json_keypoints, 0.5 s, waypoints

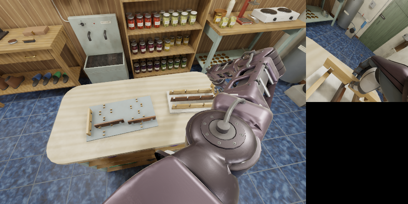R 167 -693 96, 0 -1 -100, -64 -77 1, 7, tips 13 29 104, 20 49 105, 5 48 105, -9 34 49, -17 32 45. Base. Head -44 55. Camera 101 -55 680, 41 -40 -82, -70 -72 0
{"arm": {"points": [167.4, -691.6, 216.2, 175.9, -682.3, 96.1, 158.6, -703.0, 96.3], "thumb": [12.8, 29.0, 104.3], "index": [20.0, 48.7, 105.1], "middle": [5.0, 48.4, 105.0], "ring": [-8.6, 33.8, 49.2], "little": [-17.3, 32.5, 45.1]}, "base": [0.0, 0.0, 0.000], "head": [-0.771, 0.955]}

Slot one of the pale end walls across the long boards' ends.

{"arm": {"points": [169.4, -689.6, 200.4, 175.6, -683.0, 80.4, 162.8, -698.3, 80.5], "thumb": [14.8, 46.1, 97.8], "index": [18.5, 41.1, 102.2], "middle": [4.3, 39.8, 100.9], "ring": [-8.4, 34.1, 49.4], "little": [-16.7, 32.3, 45.2]}, "head": [-0.769, 0.955]}
